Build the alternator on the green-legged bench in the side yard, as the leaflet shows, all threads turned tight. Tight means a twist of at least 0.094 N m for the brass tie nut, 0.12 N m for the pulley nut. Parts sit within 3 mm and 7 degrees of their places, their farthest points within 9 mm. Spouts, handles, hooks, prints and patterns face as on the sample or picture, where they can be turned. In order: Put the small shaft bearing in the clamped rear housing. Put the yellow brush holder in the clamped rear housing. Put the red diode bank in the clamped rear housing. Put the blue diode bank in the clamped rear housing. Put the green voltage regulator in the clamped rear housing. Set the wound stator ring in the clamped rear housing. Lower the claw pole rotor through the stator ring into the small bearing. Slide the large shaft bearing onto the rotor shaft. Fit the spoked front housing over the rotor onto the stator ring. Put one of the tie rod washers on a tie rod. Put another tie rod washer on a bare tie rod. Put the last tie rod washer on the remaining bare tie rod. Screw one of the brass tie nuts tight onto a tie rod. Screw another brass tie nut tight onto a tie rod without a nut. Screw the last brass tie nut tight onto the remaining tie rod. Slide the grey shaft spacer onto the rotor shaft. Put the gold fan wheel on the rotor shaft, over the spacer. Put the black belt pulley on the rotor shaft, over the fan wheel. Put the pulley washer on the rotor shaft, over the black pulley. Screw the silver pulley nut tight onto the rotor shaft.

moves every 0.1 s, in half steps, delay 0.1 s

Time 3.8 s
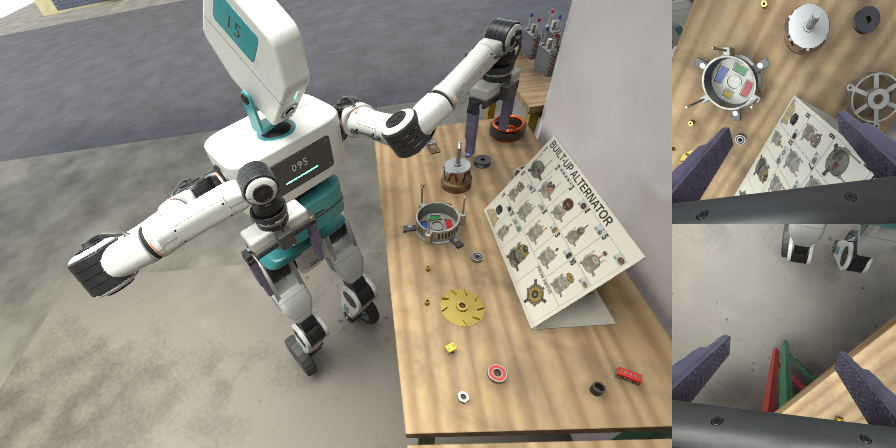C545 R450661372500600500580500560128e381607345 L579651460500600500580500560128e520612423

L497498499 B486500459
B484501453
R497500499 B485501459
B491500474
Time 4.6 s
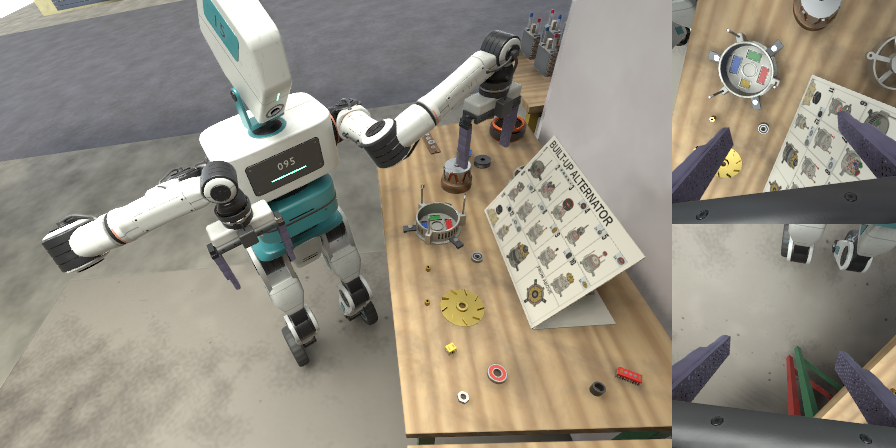C545 R432661376500600500588500548128e359607361 L573651444500600500588500548128e509613416

hold
L500500500
hold
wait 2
B492500500
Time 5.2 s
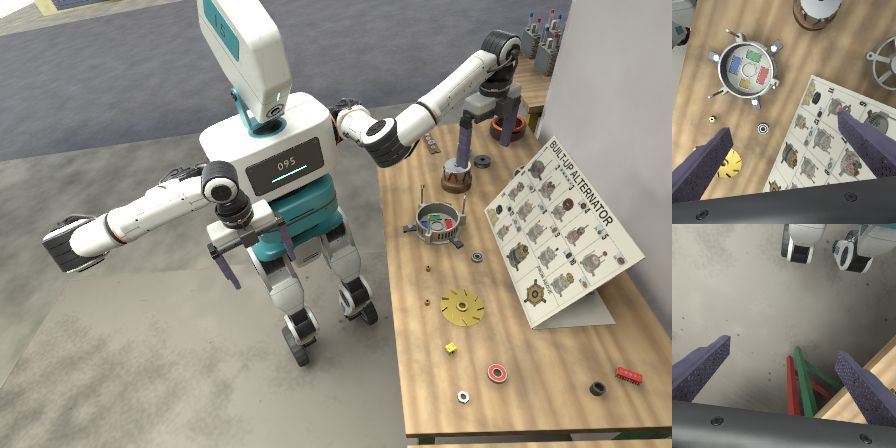C545 R432661376500600500588500548128e359607361 L573651444500600500588500548128e509612416

B479500500
B471500500
B473500500
B486500500
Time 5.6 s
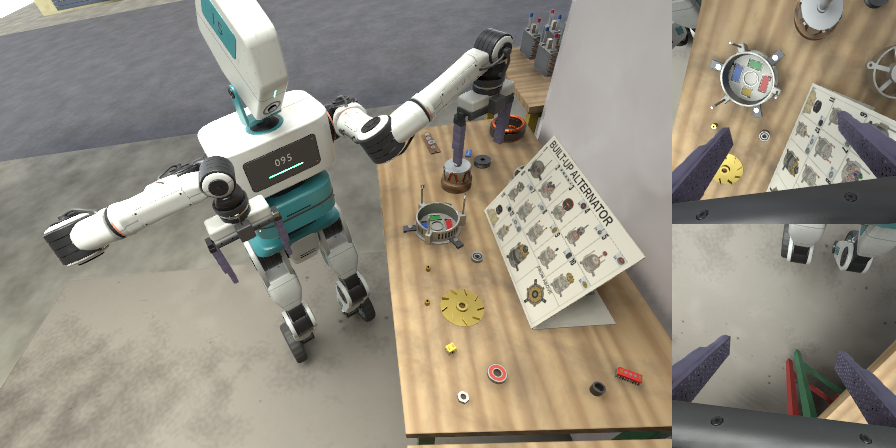C545 R428661383500600500588500548128e356607367 L569651451500600500588500548128e506613423

hold
hold
hold
hold
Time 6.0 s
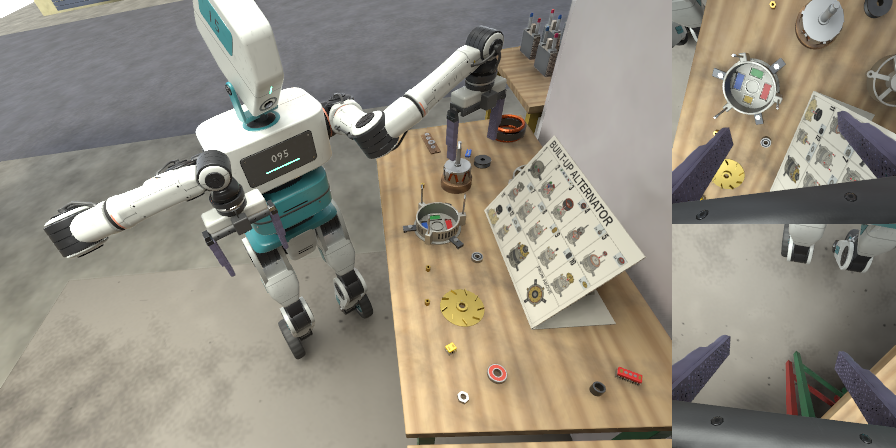C545 R427661386500600500588500548128e354607370 L568652453500600500588500548128e504612426

hold
hold
hold
Le506512498
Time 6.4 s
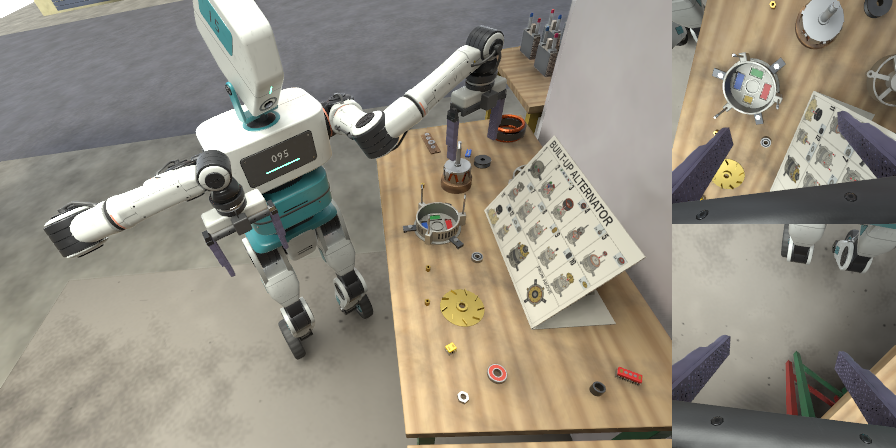C545 R427661386500600500588500548128e354607370 L568651454500600500588500548128e504612426

Le512524497
L500502500500500500460e512526497
L501514490500500500460e499516496
L501532476500502500460e481504493
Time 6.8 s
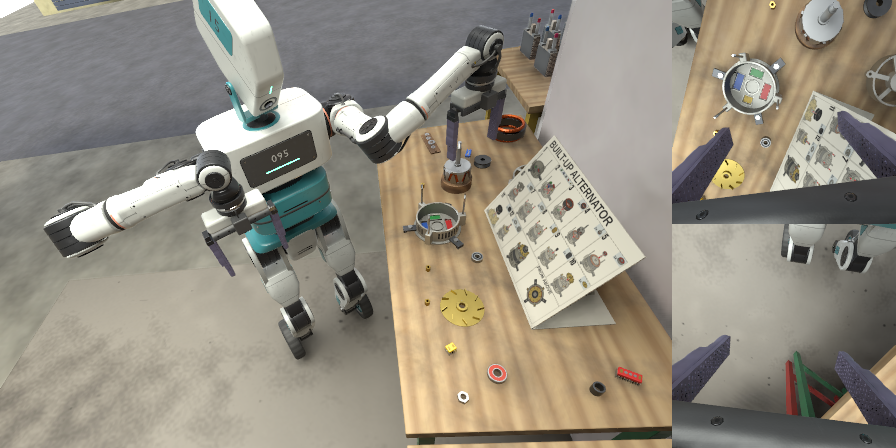C545 R427661386500600500588500548128e354607370 L568651454500600500588500548128e506616425

L500548454500504500500e471514488
L500558435500504500460
L500564428500504500460
L502566427500504500460e487568487
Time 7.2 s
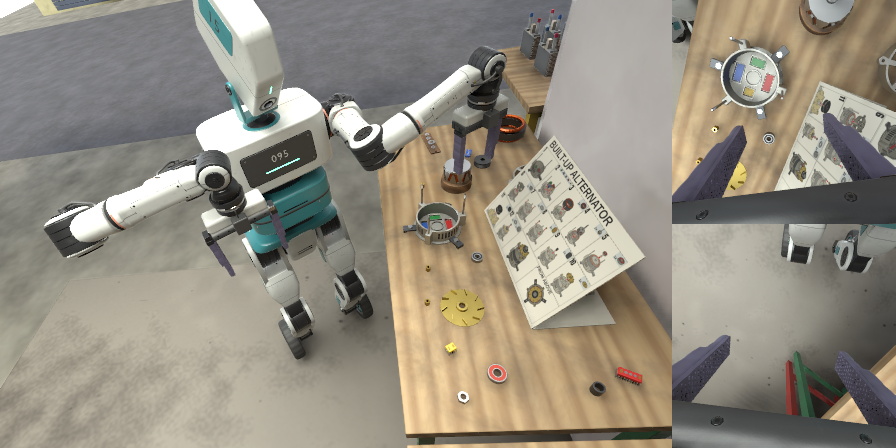C545 R426661386500600500588500548128e354607370 L568661444500600500589500546088e501620423

L501568430e496592491
L502574434500504500500e496596498
L501576437e498590504
L500578442497504499500e499588510
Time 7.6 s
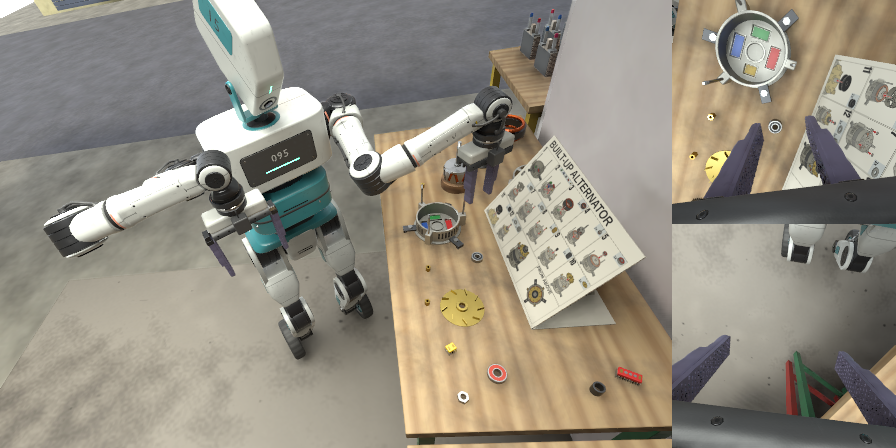C545 R427661386500600500588500548128e354607370 L568677429500600501590500543048e499638421

L500584450497504499500e499578513
L503588457497504499500e496568515
L502588467498504501500e495564518
L500586478500504500500e496560519
